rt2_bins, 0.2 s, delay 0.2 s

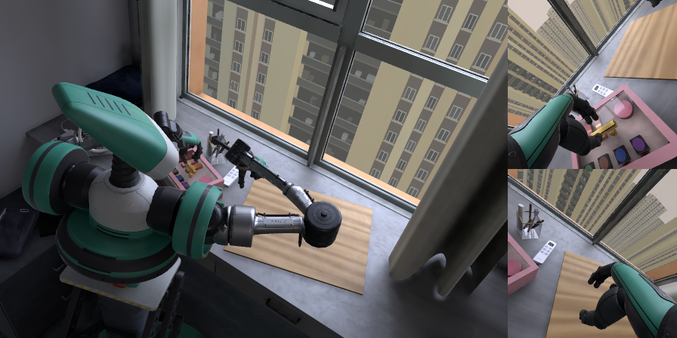R 390 -251 1033, 0 0 -100, 91 -41 0, 50, tips 15 14 125, 24 79 126, 7 79 125, -10 40 66, -21 39 60. L 496 -1 955, 1 -1 -100, -78 62 -1, 24, tips 15 -27 124, 24 -66 125, 6 -67 125, -10 -40 66, -21 -39 60. Base. Camera -660 -425 2046, 73 11 -67, 26 -96 13

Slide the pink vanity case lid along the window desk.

0 128 128 128 128 128 128 124 128 128 128 128 128 128 128 128 128 128 128 128 128 128 128 129 128 124 127 130 128 192 128 128 128 128 128 128 128 128 128 128 128 128 128 128 128 128 128 128
